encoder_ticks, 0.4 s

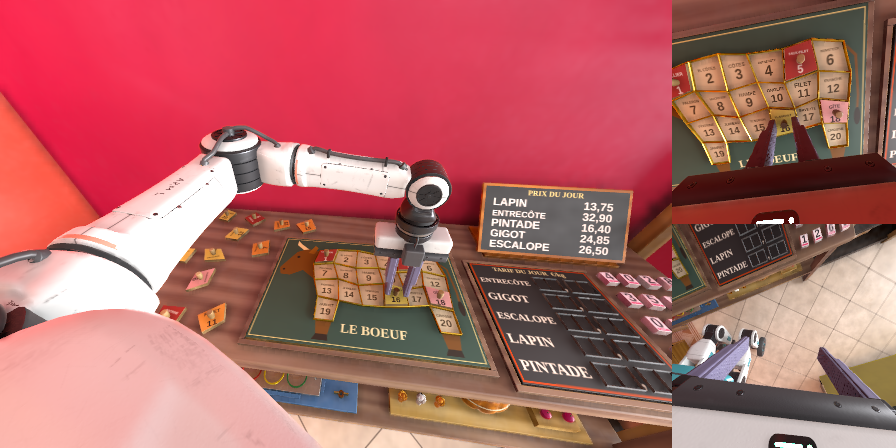R joints -5 115 31 109 -57 103 -149, 335 -382 269, 0 0 -100, 0 -100 0, 128. L joints 93 31 -96 96 93 -86 93, 470 122 43, -1 0 -100, 48 -88 -1, 28. Torso joints 265. Base. Head 36 38. Camera 140 51 467, 64 46 -62, 59 -81 0
1994,3357,2398,3292,1397,3223,356,128,3110,2399,958,3139,3102,1069,3108,28,265,0,0,2048,2457,2480

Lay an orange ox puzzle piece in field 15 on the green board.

1994,3357,2398,3292,1397,3223,356,128,3134,2467,979,3146,3118,1038,3053,28,265,0,0,2048,2456,2480
